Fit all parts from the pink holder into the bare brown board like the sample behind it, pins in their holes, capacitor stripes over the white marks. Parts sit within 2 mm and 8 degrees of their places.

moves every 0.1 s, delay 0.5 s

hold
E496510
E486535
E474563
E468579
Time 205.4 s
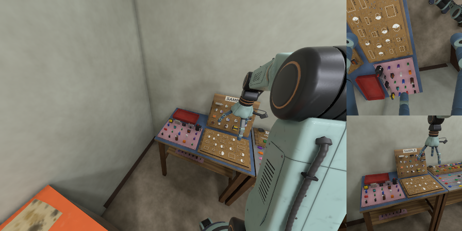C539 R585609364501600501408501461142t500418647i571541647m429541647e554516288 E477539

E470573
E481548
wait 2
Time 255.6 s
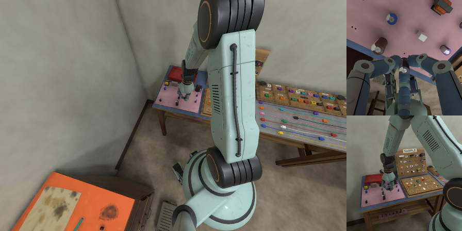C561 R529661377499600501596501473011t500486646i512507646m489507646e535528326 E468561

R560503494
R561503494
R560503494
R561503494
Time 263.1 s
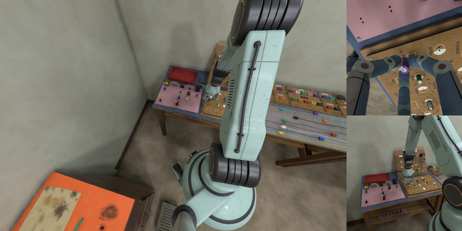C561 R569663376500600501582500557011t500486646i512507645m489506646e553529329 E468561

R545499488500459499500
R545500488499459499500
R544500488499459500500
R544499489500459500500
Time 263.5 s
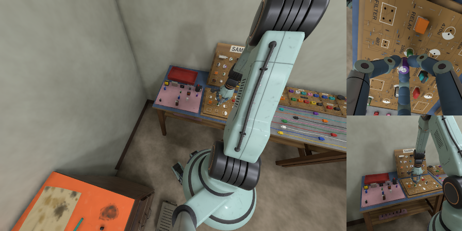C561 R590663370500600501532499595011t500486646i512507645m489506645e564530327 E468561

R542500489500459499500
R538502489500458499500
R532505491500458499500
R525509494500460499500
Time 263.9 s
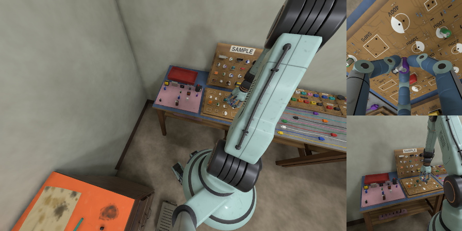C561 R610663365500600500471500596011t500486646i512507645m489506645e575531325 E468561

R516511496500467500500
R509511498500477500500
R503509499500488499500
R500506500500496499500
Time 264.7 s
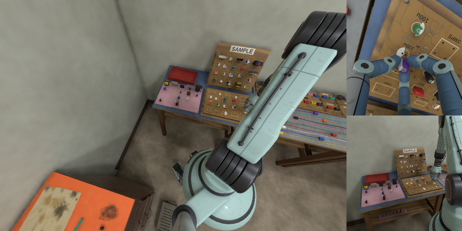C561 R631668359501600500404501528011t500486646i512507645m489506645e588538324 E468561

R500501500
R499505501499499499500
R499508501499497498500
R500508501
R500507500
R500506500
R500506500
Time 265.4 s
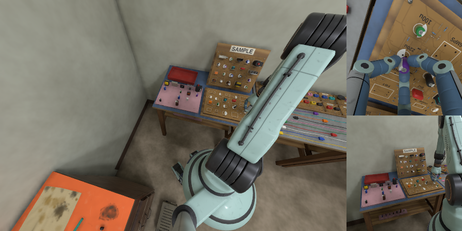C561 R631670359501600500404501527011t500486646i512507645m489506645e589539325 E468561

R500504500
hold
hold
Rt500506497i492496496m508496496
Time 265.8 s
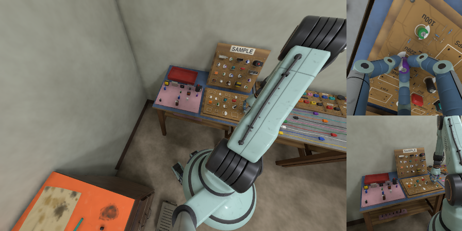C561 R631673359503600499403503525011t500486646i512507645m489506645e589541326 E468561

R500500500t500502499i497499499m503498499
R500499500t500499500i501500500m499500500
R500498500t500497500i503501500m497502500
R500493500t500495500i504502500m496503500
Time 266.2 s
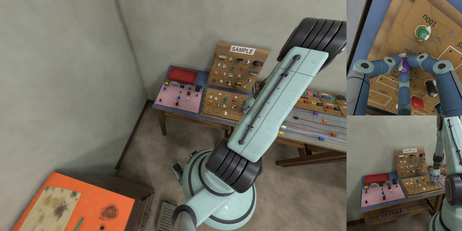C561 R631674359503600499403503525011t500486646i512507646m489506646e589542327 E468561

R498486500t500494500i505503500m494504500
R489479503t500496501
R476475507
R460482511i501501501m498501501
R447494514
R443501516500501501500
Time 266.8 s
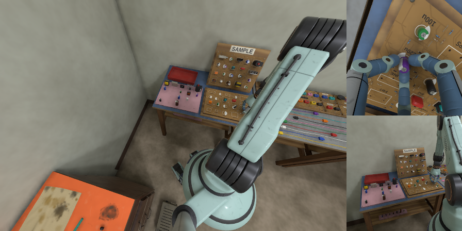C561 R631672359503600499403503525019t500481646i515509646m486508646e588540325 E468561

R441502516
R442502516
R443502516500500501500
R441503516
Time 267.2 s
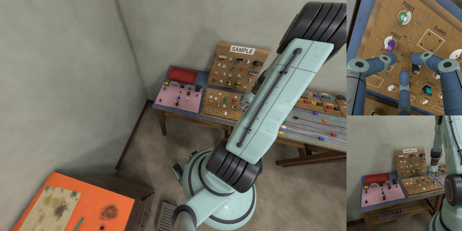C561 R618664363503600500403503525027t500478647i519511646m482511646e577532325 E468561

R443502516
R442502516501501501500
R442502516
R442502516
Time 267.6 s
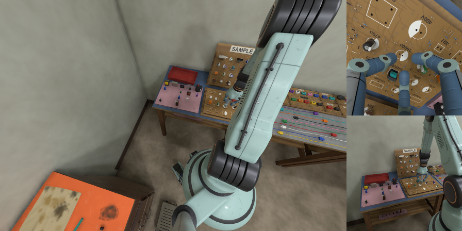C561 R592665370503600500403503526027t500478647i519511647m481511647e562531329 E468561

R442503516500500502500
R446504515
R451505513
R462509510501501501500
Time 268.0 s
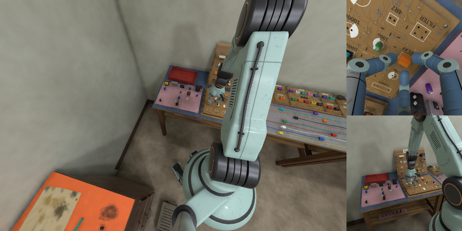C561 R566666377502600500404502527027t500478647i519511647m481511647e549531331 E468561

R473514507
R486517504
R497516502
R501513500
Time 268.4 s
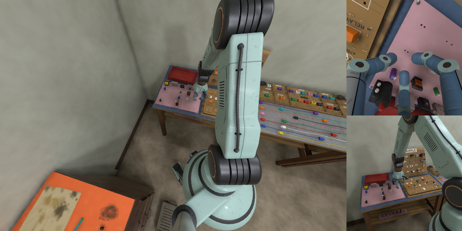C561 R541667384501600500404501527027t500478647i519511647m481511647e537535334 E468561

R501509500
R500505500
hold
hold
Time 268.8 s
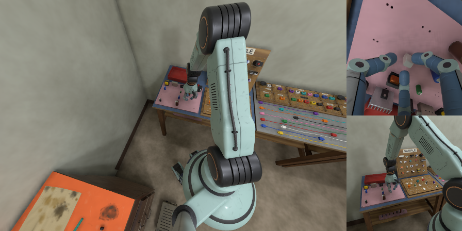C561 R531673387501600501404500528027t500478647i519511647m481511647e533540337 E468561

Ri497498501m503498501
hold
hold
Ri496498500m504498500
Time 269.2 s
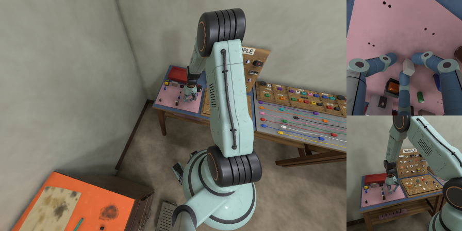C561 R531677387500600501404500528027t500478647i519511647m481511647e533542339 E468561

Ri496498500m504497500
Ri496497499m504497499
Ri496498499m504497499
Ri496498498m505498498
Ri494497498m507498498
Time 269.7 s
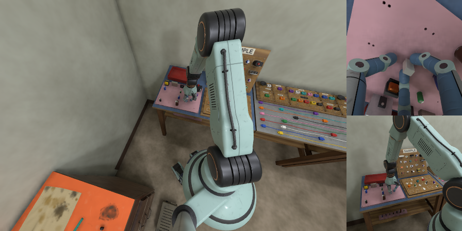C561 R531677387500600501404500528022t500478647i515509648m484509648e533542339 E468561

Rm507498497
Ri493498497m508498496
Ri492499497m508499497
R500499500i491500497m509500497
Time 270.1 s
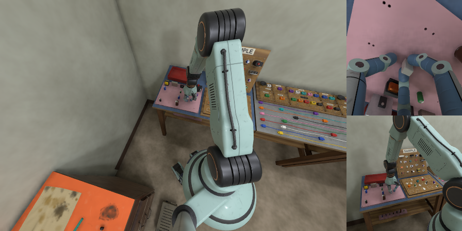C561 R531677387500600501404500528017t500478647i513507647m487506648e533542339 E468561

R500494500
R502488499
R510479495
R520473490
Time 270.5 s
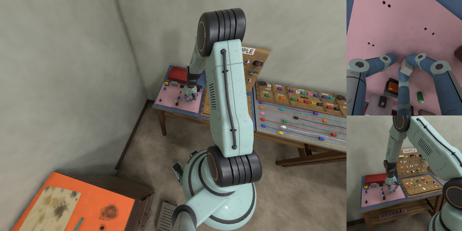C561 R531677387500600501404500528016t500478647i512506647m489506647e533542339 E468561

R535479483
R548489477
R553496475
R554498474
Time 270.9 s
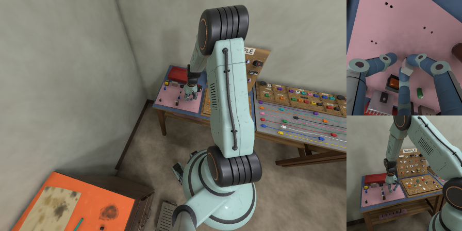C561 R533671386500600501404500528016t500478647i512507648m489507648e534538336 E468561

R553499474
R551499475
R545501478
R538503481
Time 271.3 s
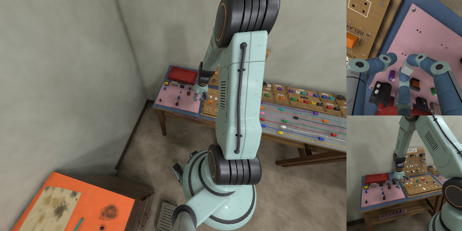C561 R552665377500600501404499528016t500478647i512507648m489507648e544530330 E468561

R527507487
R517510491
R508509496
R502505499
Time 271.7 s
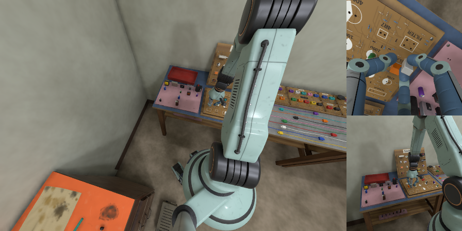C561 R574665366500600501404499527016t500478647i512507648m489507648e555527326 E468561

R500502500
hold
hold
R499504501498500495500
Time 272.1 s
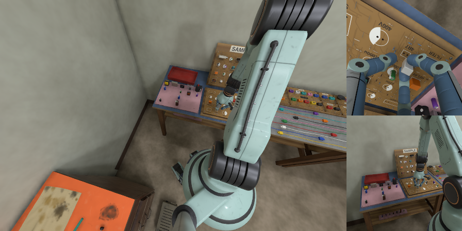C561 R583668361500600501404500527016t500478647i512507648m489507648e561529327 E468561

R499508501496500492500
R498508502497500494500
R499505501
R500504500
R501504499
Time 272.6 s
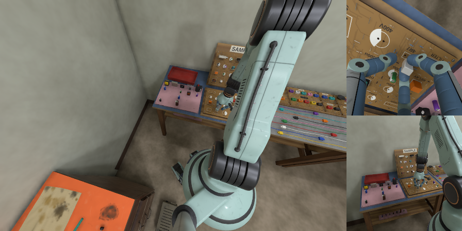C561 R583669362501600500404501528016t500478647i512507648m489507648e560530328 E468561

R500505500
R500506500
R500504500
hold
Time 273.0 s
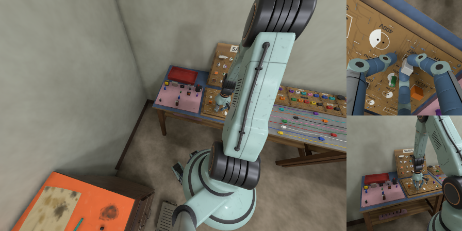C561 R583672362509600497404509527016t500478647i512507648m489507648e559532331 E468561

hold
Ri496500499m504500499
R500501500i499500500m501500500
R500500500t500498500i502501500m498501500
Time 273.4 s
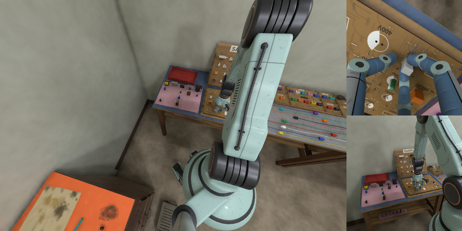C561 R583674362508600497404509527016t500478647i512507648m489507647e559533332 E468561

R500499500t500495500i504502500m496502500
R500493500t500497500i504503500m496503500
R499485500t500501500
R490475502t500503500i504503499m495503499
R478470505t500503500m497502499
R460478509500500501500
R445490512501500502500i501501500
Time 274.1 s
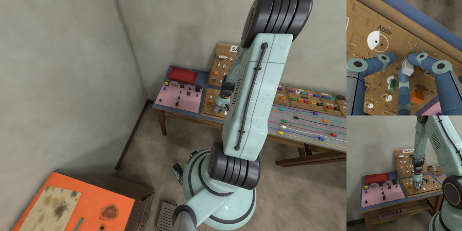C561 R582673362508600497404509527023t500475647i516508648m485508648e559532331 E468561

R439499514
R437502514501500502500i499500500
R438504514
R437504515501500502500
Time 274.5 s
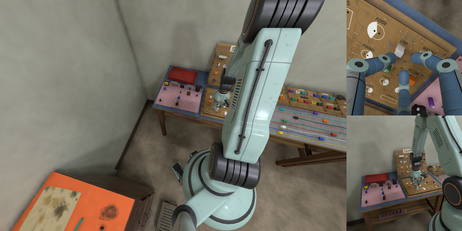C561 R573662364508600497404509527027t500478647i519511647m482511647e551525325 E468561

R437503514
R436503514500500503500
R438504514501500503500
R439504515
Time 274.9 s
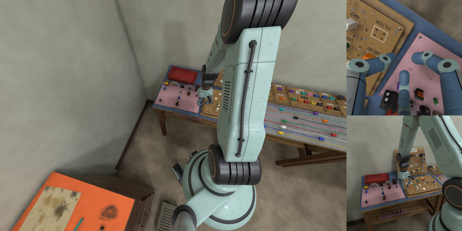C561 R545662371506600499404507527027t500478647i519511647m481511647e538526325 E468561

R438504515501499502500
R437504514501499503500
R441505513
R446508513501500502500
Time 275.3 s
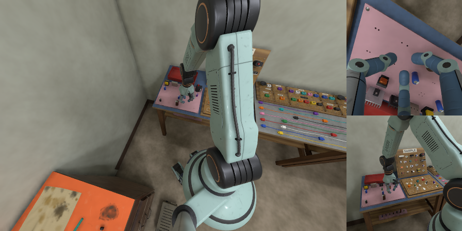C561 R517663377504600500404504528027t500478647i518511647m481511647e525530327 E468561

R459515510
R475520506500500502500
R488521503
R497518501
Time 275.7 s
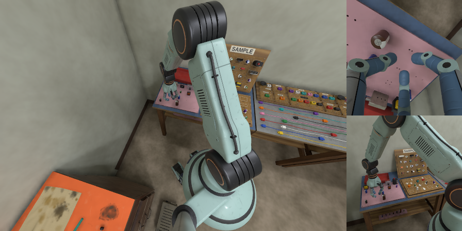C561 R490665383502600501404502527027t500478647i518511647m481511647e513538329 E468561

R500513500
R501509500
hold
R500501500
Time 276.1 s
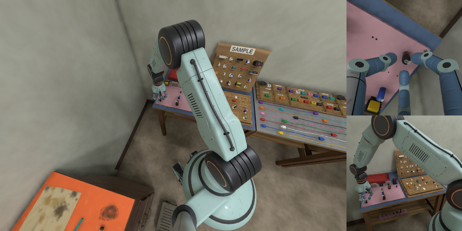C561 R477673386500600501404500527027t500478647i518511647m481511647e506548333 E468561

hold
hold
Rt500506500i495497500m505497500
R500499500
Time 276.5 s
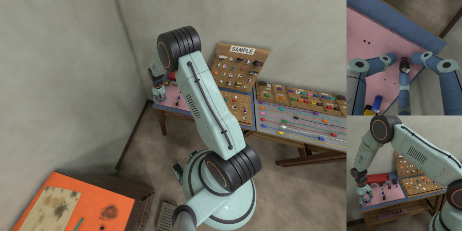C561 R477677386500600501404500527027t500478647i518511647m481511647e506550334 E468561

R500499500501501500500t500506500i495497500m505497500
R500500500t500502499i498499499m502499499
Rt500505498i494496497m506497497
Rt500508496i490494495m510494495
Rt500510495i487492493m512493493
Ri488493494m511493494
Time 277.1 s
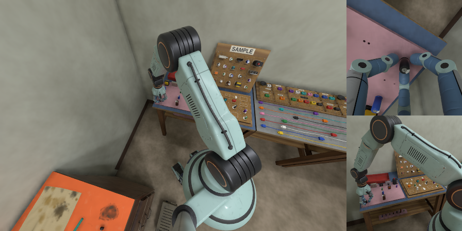C561 R477677386500600501404500527018t500483647i515509647m485509647e506550334 E468561

Rt500509496m511494494
hold
R500495500
R501488500500501500500
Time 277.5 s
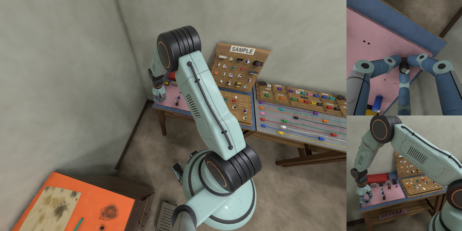C561 R477677386500600502404499528011t500486646i512507646m488507646e506550334 E468561

R505480500500509500500
R511474500500518500500
R526476502500528500500
R540483504499537500500
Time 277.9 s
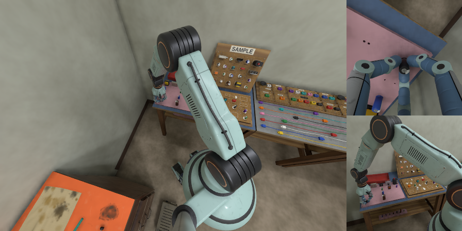C561 R477676386500600502404499528011t500487646i511507646m488507645e506549334 E468561

R547491504499541501500
R549498504500541500500
R550501504500541500500
R549500504500540500500
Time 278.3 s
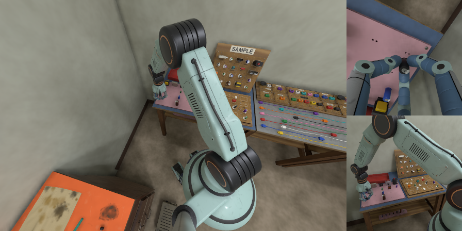C561 R481667386500600502411499545011t500487646i511507646m488507645e510542331 E468561

R549500504500540500500
R549501504499540500500
R549501504499541500500
R549501504500541499500
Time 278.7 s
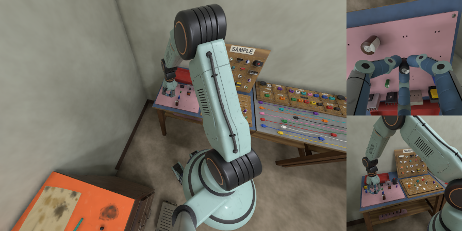C561 R502664388500600502454498589011t500487646i511507646m488507645e521537332 E468561

R550500504500541499500
R549500504500540500500
R549501504500540500500
R548501504500540499500
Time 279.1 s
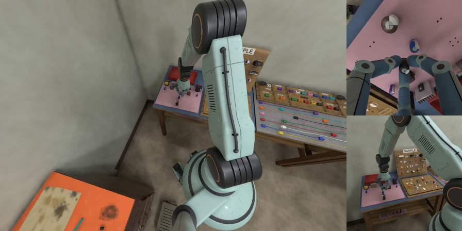C561 R524664390499600501514499599011t500487646i511507646m488507645e532535333 E468561

R546501504500541499500
R543501504500540500500
R537503503500540500500
R530505502500539500500
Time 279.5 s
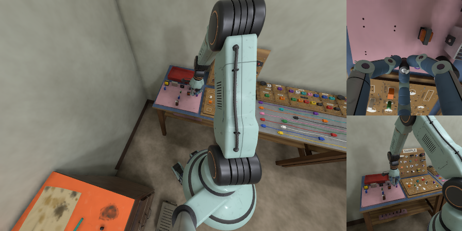C561 R546664391499600501570499571011t500487646i511507646m488507645e543536335 E468561

R521507501500533499500
R513509501500523499500
R506508501500512500500
R502505501
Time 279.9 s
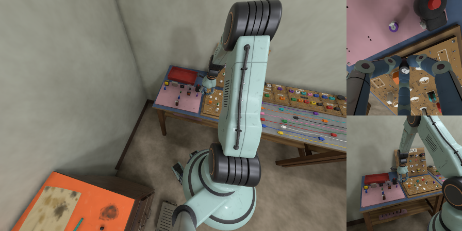C561 R566665393500600501598500517011t500487646i511507646m488507645e552538337 E468561

R500502500m510493495
hold
hold
R499505500501500499500
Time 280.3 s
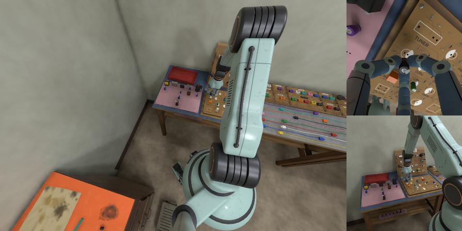C561 R574668393500600501597500474011t500487646i511507646m488507645e556541338 E468561

R499510499502501499500
R499509499
R500506500
R500506501
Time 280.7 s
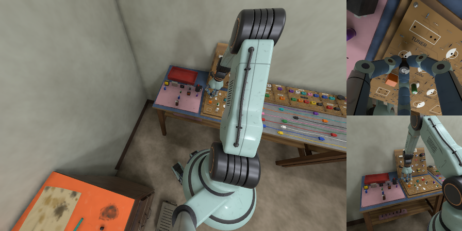C561 R575669393500600501596500473011t500486646i511507646m488506646e556541339 E468561

R500507500
hold
hold
R500502500
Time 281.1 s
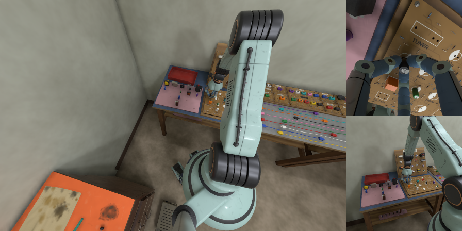C561 R574672393501600503596500472011t500486646i511507646m488506646e556543340 E468561

hold
Rt500507497i492495495m508496496
R500501500t500502499i497498499m503498499
Rt500499500i501501500m499500500
